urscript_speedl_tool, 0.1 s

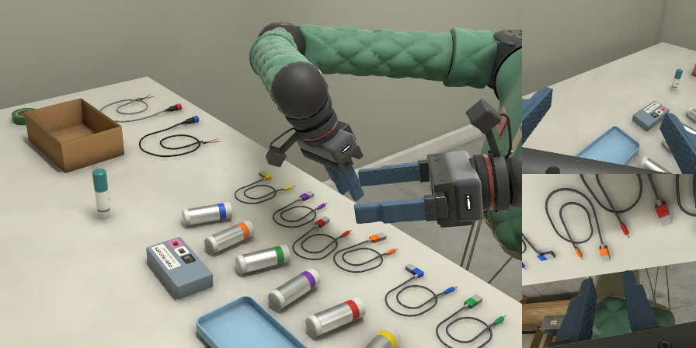R 162 544 920, 46 88 6, -49 19 85, 27. L 132 376 625, -96 22 15, 19 18 97, 110. Camera 651, 1 49 87, 100 -2 0

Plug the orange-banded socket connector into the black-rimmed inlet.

speedl(in_tool([0.032, -0.053, 0.039, -0.39, -0.16, 0.18]), a=5) # right
rq_move(191) # right
speedl(in_tool([0.002, 0.001, -0.005, 0.00, 0.00, 0.00]), a=5) # left
rq_move(0) # left
